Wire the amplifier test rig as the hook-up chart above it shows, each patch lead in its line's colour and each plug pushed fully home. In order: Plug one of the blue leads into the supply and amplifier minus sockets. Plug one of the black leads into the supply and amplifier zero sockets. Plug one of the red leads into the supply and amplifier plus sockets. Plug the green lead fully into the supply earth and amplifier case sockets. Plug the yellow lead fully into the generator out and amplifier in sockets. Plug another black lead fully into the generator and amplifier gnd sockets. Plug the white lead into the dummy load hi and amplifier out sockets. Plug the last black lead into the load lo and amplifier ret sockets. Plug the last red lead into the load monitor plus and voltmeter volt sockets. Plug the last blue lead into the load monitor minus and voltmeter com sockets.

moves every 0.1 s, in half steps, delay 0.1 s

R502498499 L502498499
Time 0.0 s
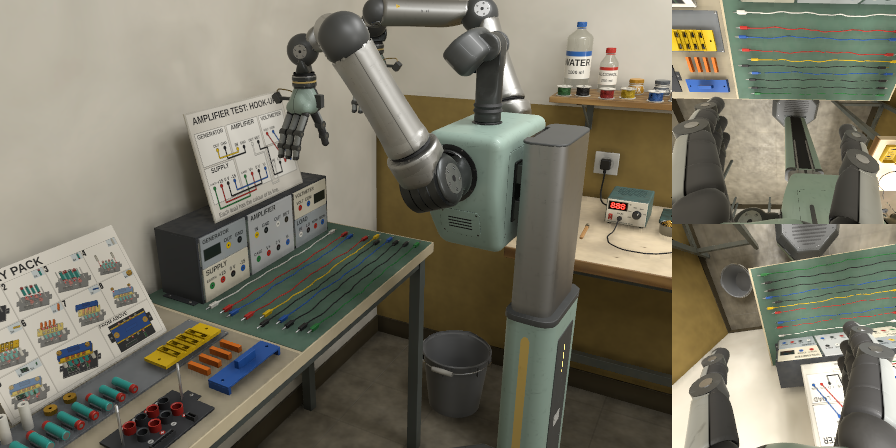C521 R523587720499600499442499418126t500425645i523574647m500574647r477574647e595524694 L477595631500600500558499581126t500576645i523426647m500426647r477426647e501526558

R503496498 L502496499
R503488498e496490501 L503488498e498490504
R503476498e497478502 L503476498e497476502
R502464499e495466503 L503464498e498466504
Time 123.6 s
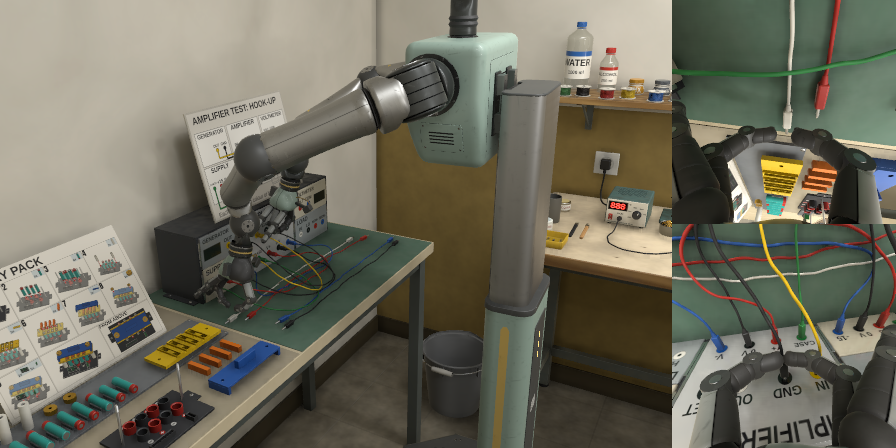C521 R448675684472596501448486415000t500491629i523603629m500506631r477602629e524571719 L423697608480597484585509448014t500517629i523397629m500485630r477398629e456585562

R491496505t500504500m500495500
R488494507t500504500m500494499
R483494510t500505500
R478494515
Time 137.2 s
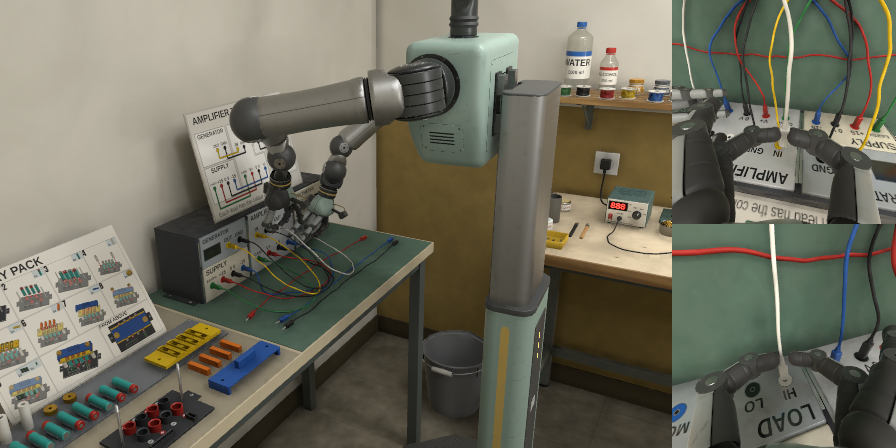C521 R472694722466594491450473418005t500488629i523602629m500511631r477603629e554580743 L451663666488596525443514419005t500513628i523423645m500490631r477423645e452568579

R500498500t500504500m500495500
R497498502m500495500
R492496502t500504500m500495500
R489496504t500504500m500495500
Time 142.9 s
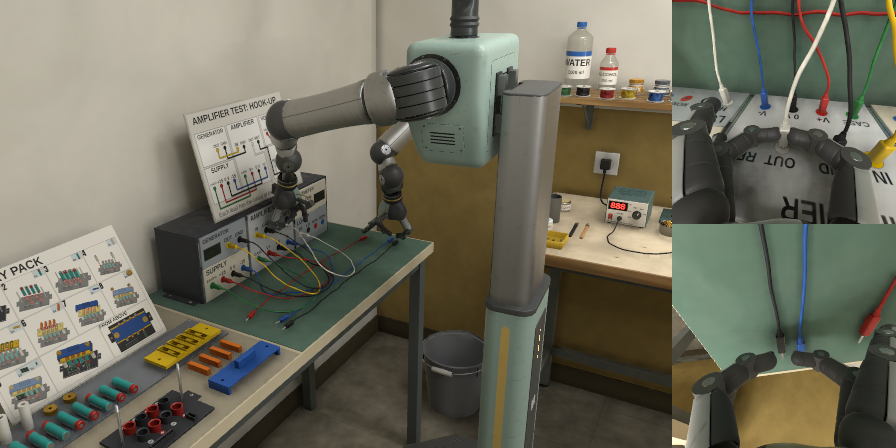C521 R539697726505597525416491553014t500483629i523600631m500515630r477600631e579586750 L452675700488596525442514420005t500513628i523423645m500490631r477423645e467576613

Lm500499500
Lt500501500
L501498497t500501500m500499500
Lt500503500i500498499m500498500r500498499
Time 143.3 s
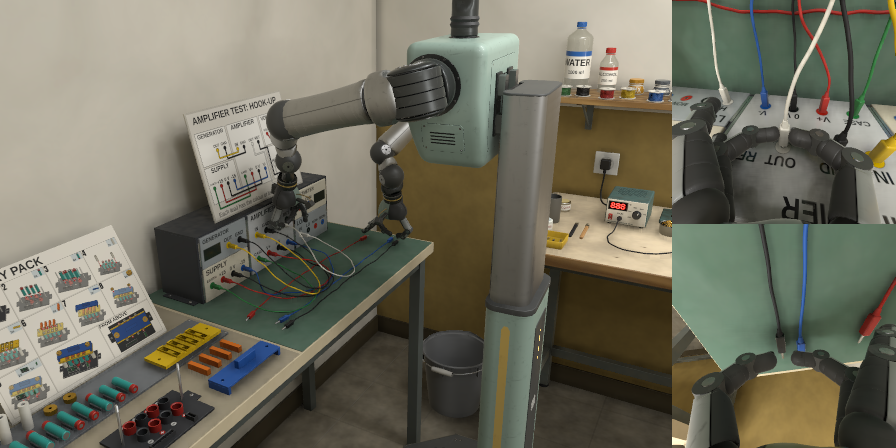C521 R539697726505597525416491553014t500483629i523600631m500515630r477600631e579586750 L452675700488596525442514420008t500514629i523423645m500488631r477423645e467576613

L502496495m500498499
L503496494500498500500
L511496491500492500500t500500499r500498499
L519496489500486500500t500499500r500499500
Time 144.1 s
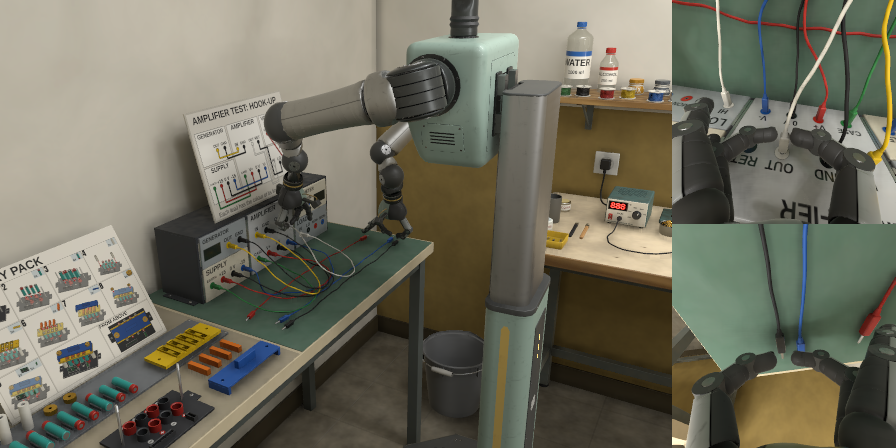C521 R539697726505597525416491553014t500483629i523600631m500515630r477600631e579586750 L457675697486596524448514416011t500515629i523407637m500486630r477407637e466577611

Lt500496500m500505500
L500498500t500496500m500505500
L497498499t500496500m500505500
L496498500t500496500m500505500
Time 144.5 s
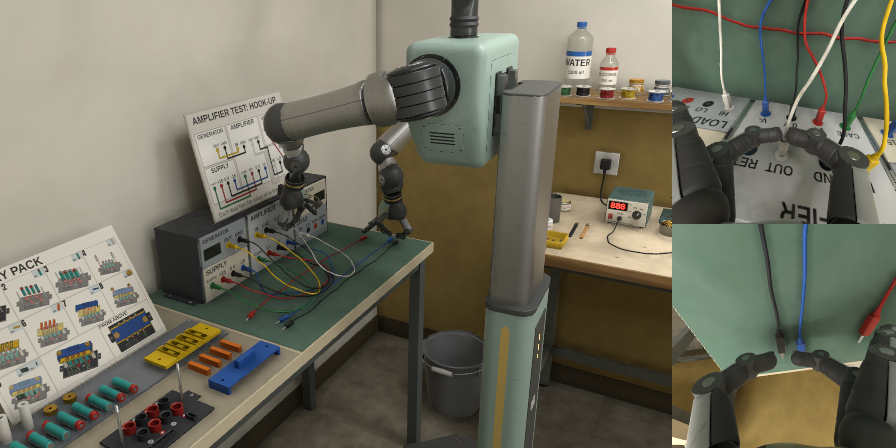C521 R539697726505597525416491553014t500483629i523600631m500515630r477600631e579586750 L456675698486596524448514416000t500510629i523398629m500493631r477398629e466577611

L493496504t500496500m500505500
L490494506t500495500m500506500
L484494509t500499499m500502499
L480494509t500496497i500501501m500507495r500502501
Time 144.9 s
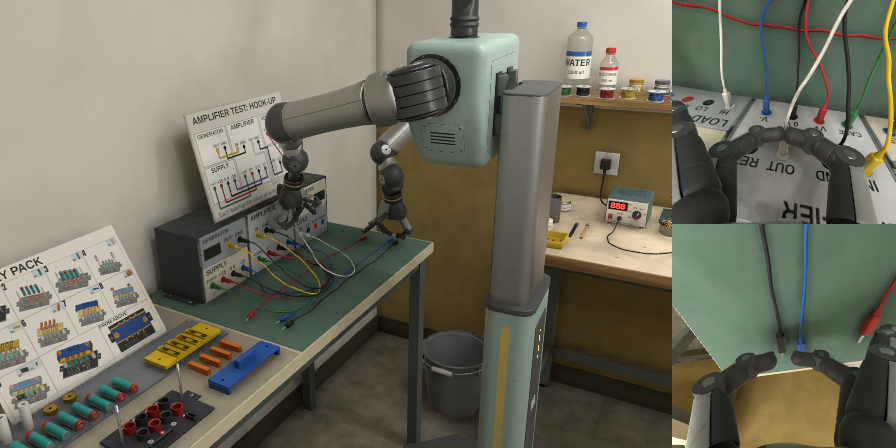C521 R539697725505597525416491553014t500483629i523600631m500515630r477600631e579586750 L456674698487596524448514416000t500508631i523398629m500494633r477398629e467577613

L475492512t500493495i500504503m500512492r500505504e509490516
L473492513t500491495i500507506m500514491r500506505e509488516
L475492512i500507505r500506505
Li500506505r500506505
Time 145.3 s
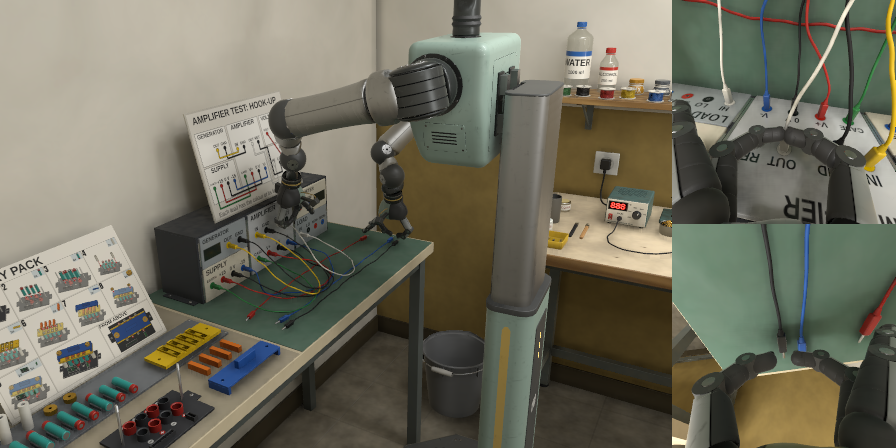C521 R539697725505597525416491553014t500483629i523600631m500515630r477600631e579585750 L454674699487596524448514416000t500508630i523403634m500494632r477403634e468576614

Li500506505r500507505
Li500507504r500507504
L483494507i500506504r500505504
L496488497t500495496i500500499m500508493r500499500
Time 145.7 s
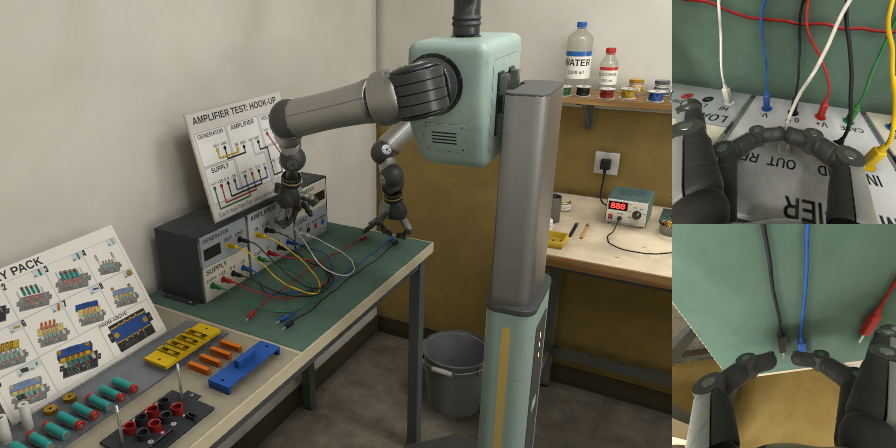C521 R539697725505597525416491553014t500483629i523600631m500515630r477600631e579585750 L454674699487596524448514416000t500508630i523410639m500494632r477410639e468576614

L513480486501494502500t500503499i500491493m500498497r500491494
L538476465500482500500t500508499i500488491m500492498r500489491
L559474437500468500500t500509500i500489492m500490500r500490492
L558482407500456500500t500507500i500493495m500492501r500493494
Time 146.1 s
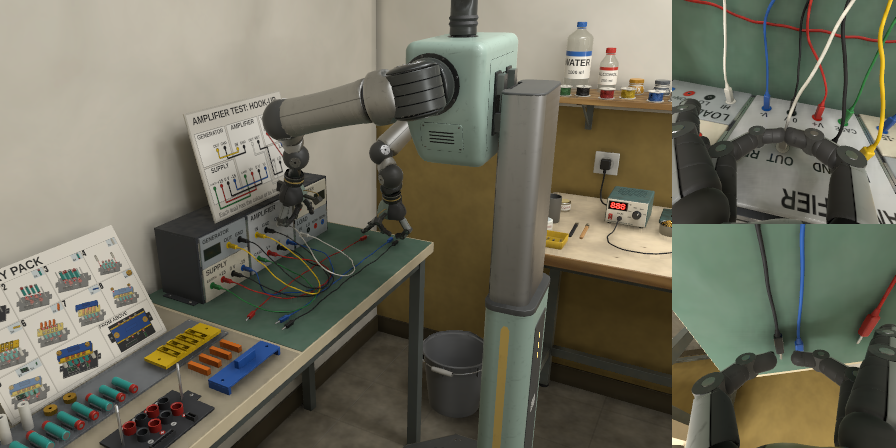C521 R538698726506597525416491553014t500483629i523600631m500515630r477600631e579585750 L461670693483596522460514409006t500513629i523401632m500489630r477402633e463576607

L544490390497450499500i500497497r500496496e477514447
L523504382497448499500t500501500i500499499r500497497e478510446
L506514380497448499500r500499499e477496447
L497520377497448499500e475476452
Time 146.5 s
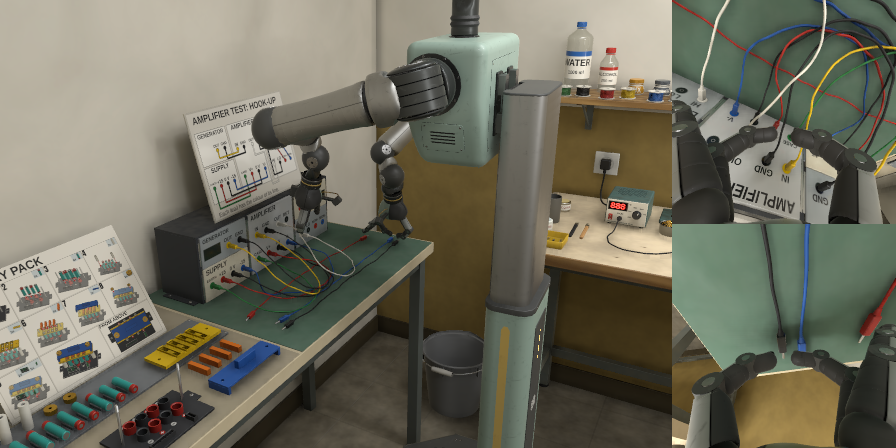C521 R539697725505597525416491553014t500483629i523600631m500515630r477600631e579585750 L467670671477596515492513401013t500517629i523400631m500485631r477398630e458577594

L496518378497448499500i500497497e476464458
L497518380497450499500e482476455
L497518377497448499500e483476454
L497518377497448499500i500496497e485482449
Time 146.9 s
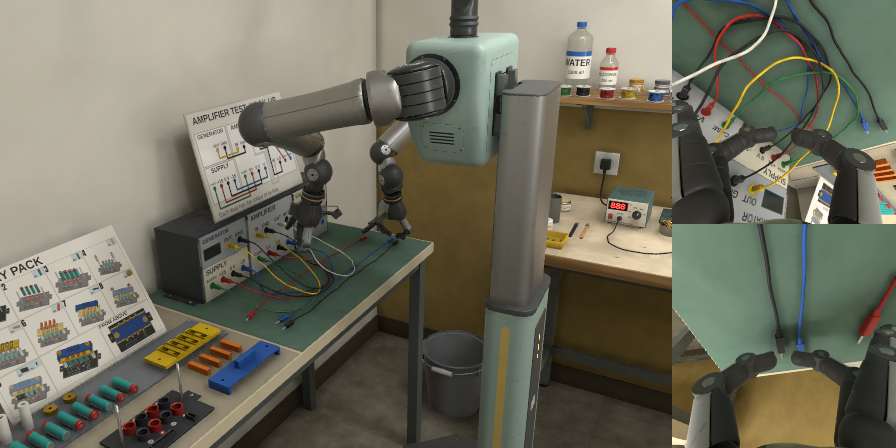C521 R539697726505597525416491553014t500483629i523600631m500515630r477600631e579585750 L466675641474596502534512407013t500517629i523400631m500485631r477398629e453571584

L497518377497448499500
L495524381497448499500i500498498
L493530382497448499500
L490542397497454499500
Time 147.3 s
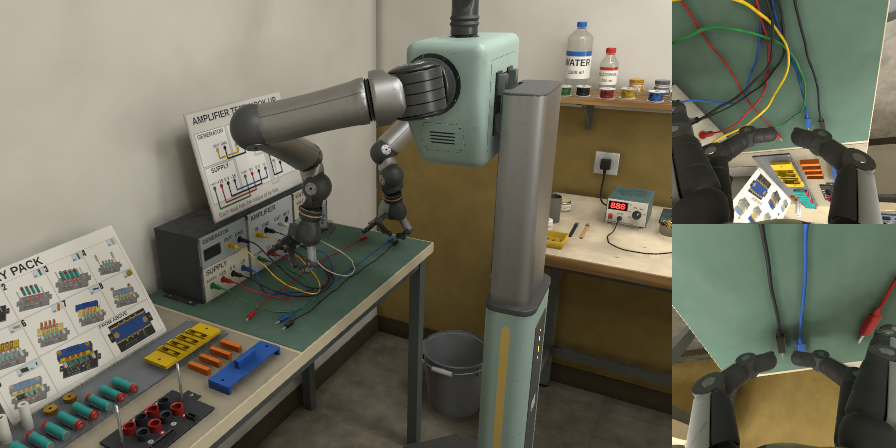C521 R539697726505597525416491553014t500483629i523600631m500515630r477600631e579585750 L466680618475597492564510424013t500517629i523397629m500485631r477398629e452573568

L488552417497458499500
L485556437497466499500
L485552458500478500500
L490542474500490500500
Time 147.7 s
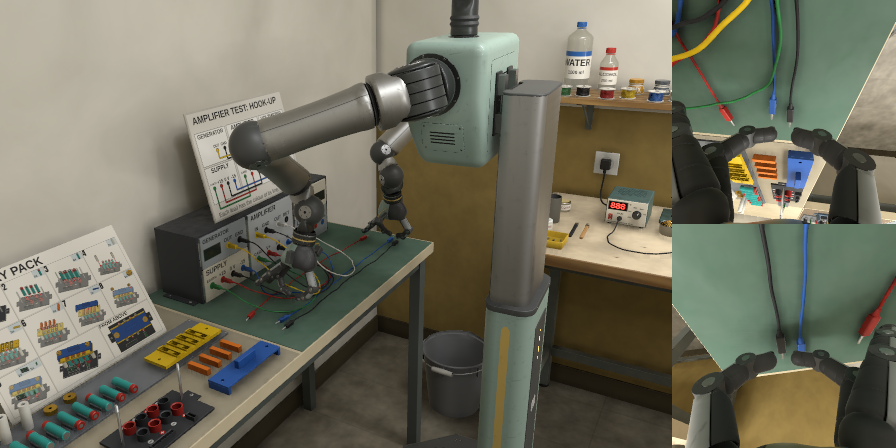C521 R539697725505597525416491553014t500483629i523600631m500515630r477600631e579585750 L462692601480597484584509447013t500517629i523397629m500485631r477398629e454580558

L493532483
L496514493
L500504496
hold
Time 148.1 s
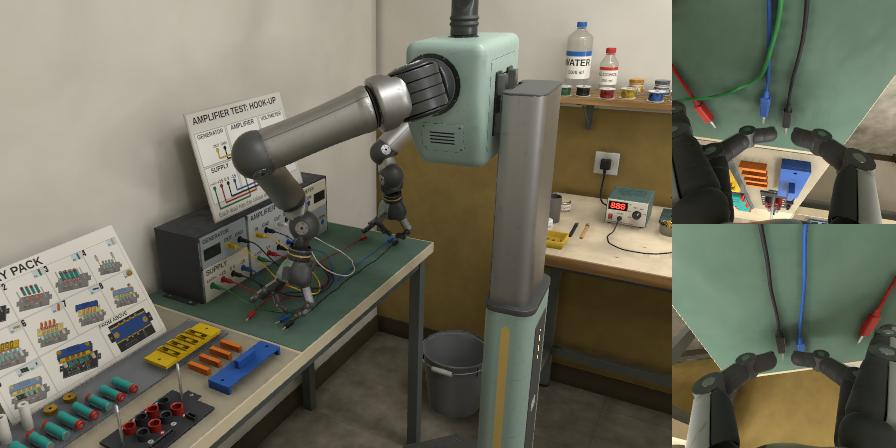C521 R539697726505597525416491553014t500483629i523600631m500515630r477600631e579585750 L461697599480597484585508448013t500517629i523397629m500485631r477398629e455582556

hold
hold
hold
L503498501
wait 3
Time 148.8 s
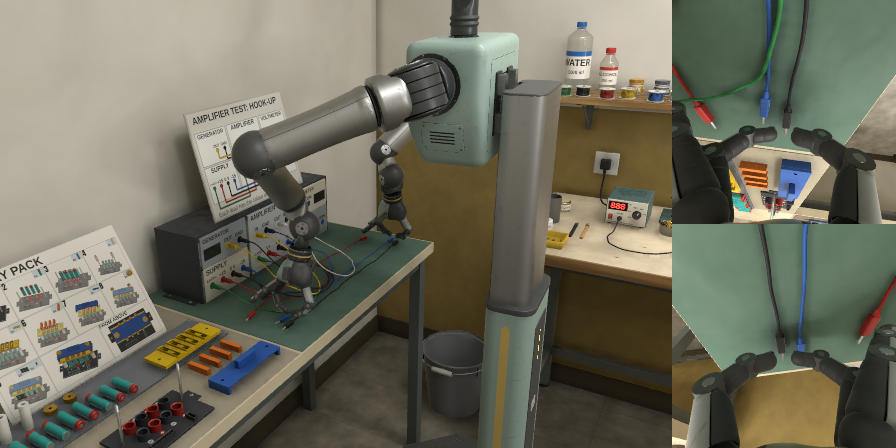C521 R539697725505597525416491553014t500483629i523600631m500515630r477600631e579585750 L461697599480597484585509447013t500517629i523397629m500485631r477398629e455582556

R501498497 L501498497
R497498495 L501498493500498500500 B501500498
R492498493500498500500 L502498487 B501499495
R489498493500496500500 L503500485500496500500 B501498493
R487500489500496500500 L504500479500496500500 B501498491
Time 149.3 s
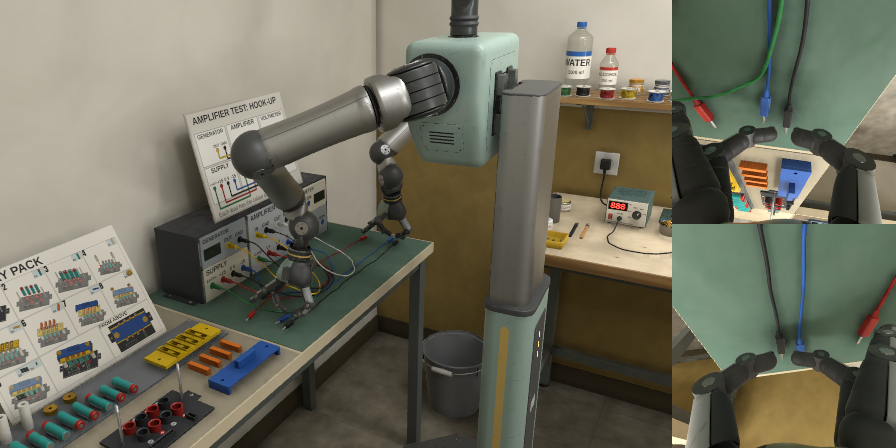C521 R538697725505597525416491553014t500483629i523600631m500515630r477600631e579586750 L461697599480597483585508448013t500517629i523397629m500485631r477398629e455582556

R484500488500496500500 L504498475500496500500 B501498488
R480498486500494500500 L503498470500494500500 B501498486
R477498481501494502500 L504498465501494502500 B502497484
R474498481501494502500 L505498462501492502500 B502497483
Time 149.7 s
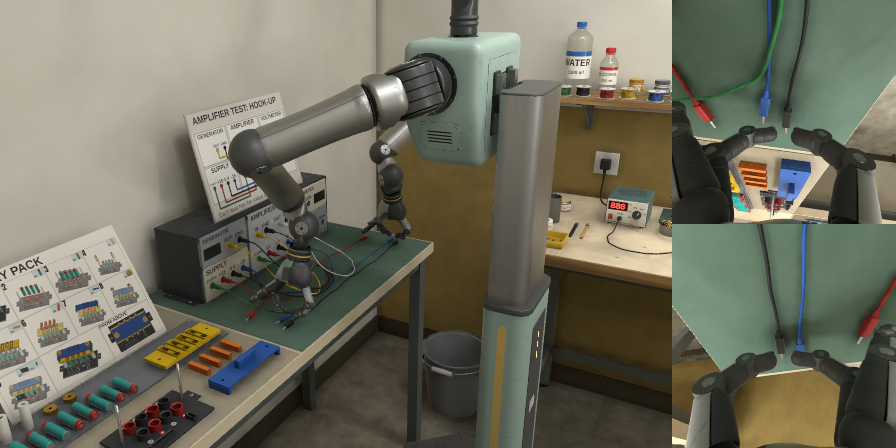C521 R539697725505597525416491553014t500483629i523600631m500515630r477600631e580587749 L461697599480597484585509448013t500517629i523397629m500485631r477398629e453581557

R471498481500492500500 L505498459500492500500 B502497481
R470498479500490500500e459504489 L506498458500492500500 B502496480
R467498476500490500500 L506498455500492500500 B503496478
R467500477500492500500 L505498452500490500500e504488468 B503496478
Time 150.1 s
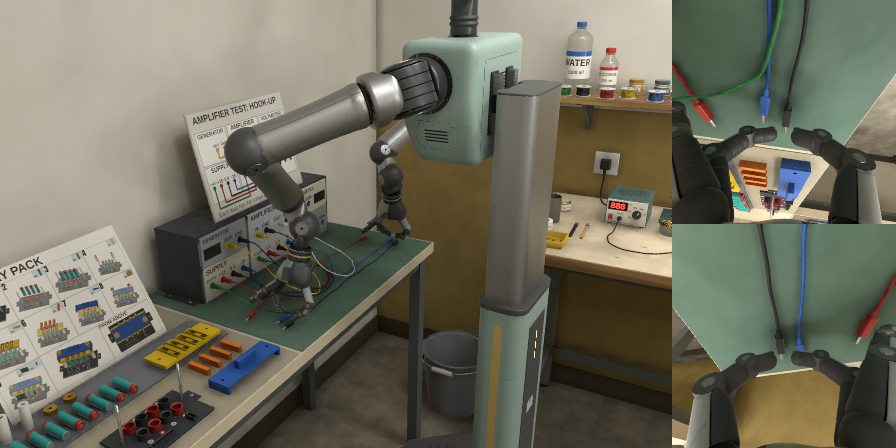C521 R538697725505597525415491553014t500483629i523600631m500515630r477600631e581589749 L461697599480597484585509448013t500517629i523397629m500485631r477398629e451580558

R465500476500492500500 L506498451500490500500e504486465 B502496477
R465498474500490500500 L505500451500490500500 B502496477
R466498473500490500500 L508498448500492500500 B503496476
R465498477500492500500 L508498450500492500500 B503496477
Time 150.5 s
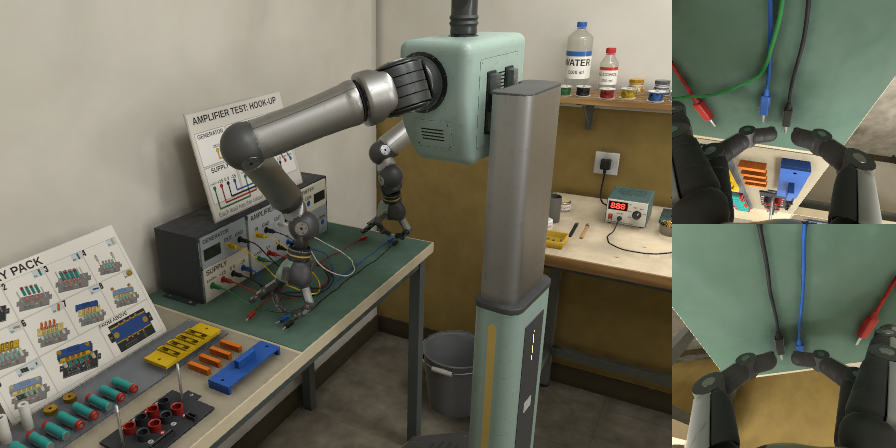C521 R538697725506597525416491553014t500483629i523600631m500515630r477600631e583591748 L461697598480597484585509448013t500517629i523397629m500485631r477398629e449577560

R465500477500492500500 L506500451500490500500 B502495477
R467498478500490500500 L506498455500490500500 B502496478
R469498477501490501500 L506498456499492501500 B502496479
R471498478501492501500 L506498459500492500500 B502496480
